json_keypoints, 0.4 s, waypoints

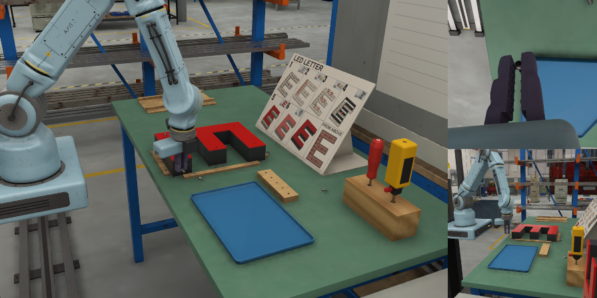R 433 -119 80, -1 9 -100, 96 27 1, 8. Base. Camera 123 -1131 622, 35 83 -42, 92 -39 1
{"arm": {"points": [434.6, -129.1, 199.3, 419.5, -122.4, 79.7, 446.1, -114.9, 79.9]}, "base": [0.0, 0.0, 0.000]}

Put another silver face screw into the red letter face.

{"arm": {"points": [461.0, -147.5, 187.4, 437.5, -71.8, 96.5, 462.7, -68.2, 96.5]}, "base": [0.0, 0.3, 0.000]}
